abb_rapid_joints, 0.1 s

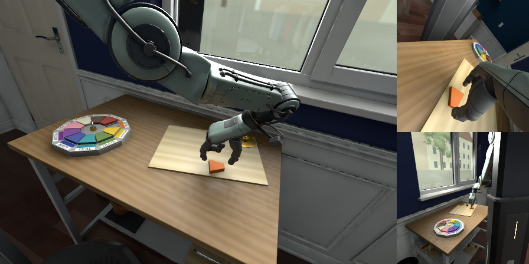R joints 2 34 44 23 -108 -155, 558 48 55, 7 12 -99, -88 48 0, 45, tips 19 12 149, 19 100 150, 8 52 89, -14 48 80. Torso joints 780. Camera 295 -327 440, 37 76 -54, 92 -37 10
MoveAbsJ [2.1,33.6,43.6,22.5,-107.6,-155.1], vmax, fine, tool0;
g_MoveTo 44.8;
Set_thumb [19.0,12.2,148.7];
Set_index [19.0,100.0,150.0];
Set_middle [7.8,52.4,89.2];
Set_ring [-13.6,48.2,79.5];
Set_torso [779.5];

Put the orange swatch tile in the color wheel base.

MoveAbsJ [2.1,33.8,43.2,22.5,-107.4,-155.3], vmax, fine, tool0;
g_MoveTo 44.7;
Set_thumb [18.9,12.1,148.7];
Set_index [19.1,99.6,150.0];
Set_middle [7.8,52.3,89.2];
Set_ring [-13.6,48.9,78.8];
